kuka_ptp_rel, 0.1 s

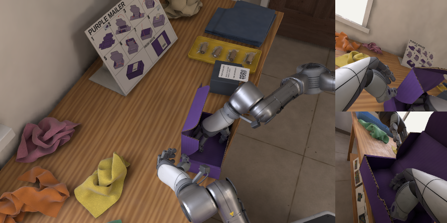R joints 53 32 -52 109 45 -74 30, 641 -2 798, 2 0 -100, 71 70 1, 64, tips 12 11 134, 25 90 135, 6 91 135, -11 91 131. L joints 30 20 -2 112 48 -72 59, 701 149 898, 12 -86 -50, -99 -14 1, 18, tips 16 -34 133, 25 -67 135, 7 -69 134, -12 -66 131. Torso joints 585. Base. Camera 460 696 1832, 29 -57 -77, -90 -44 -1

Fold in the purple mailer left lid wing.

R: GRIP(65.3)
R: SET_middle({middle_x 1.6, middle_y 0.2, middle_z 0.4})
L: GRIP(38.0)
L: SET_ring({ring_x 0.0, ring_y -4.5, ring_z 0.1})
